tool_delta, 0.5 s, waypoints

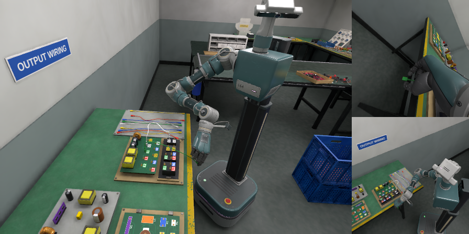R 138 638 623, -20 98 -3, -10 -5 -99, 9, tips 15 29 125, 16 64 126, 6 43 74, -10 40 66, -22 39 60. Base. Camera 1425, 3 54 84, 100 -5 0

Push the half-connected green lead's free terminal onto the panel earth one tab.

R500501511499500501501t500500500i500500500m500500500r500500500l500500500 B500500500
